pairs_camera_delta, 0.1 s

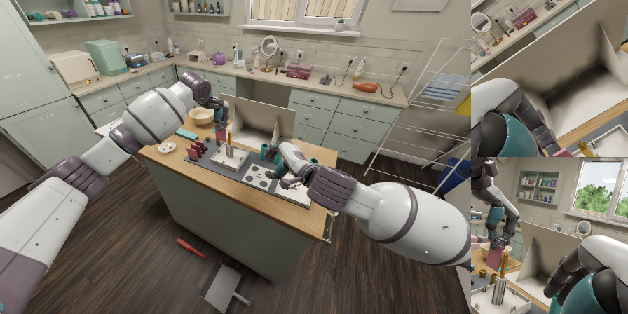R 125 28 624, -37 31 88, 7 -93 36, 50, tips 22 23 153, 30 93 155, 6 94 154. L -67 -143 810, -1 73 69, -45 61 -65, 0, tips 21 -48 153, 29 -67 155, 6 -68 154. Base. Head 0 43. Camera 648, 0 -73 -68

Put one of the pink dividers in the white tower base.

R: position x=+0 y=+0 z=+0 grip=+1 thumb thumb_x=+0 thumb_y=-1 thumb_z=+0 index index_x=+0 index_y=+0 index_z=+0 middle middle_x=+0 middle_y=+0 middle_z=+0 | L: position x=+1 y=+2 z=+1 rotation rx=+0.5 ry=+0.0 rz=-0.7 grip=+1 thumb thumb_x=+1 thumb_y=-10 thumb_z=-3 index index_x=+0 index_y=+7 index_z=-3 middle middle_x=+0 middle_y=+2 middle_z=-1 | base forward=+0 left=+0 turn_left=+0.0
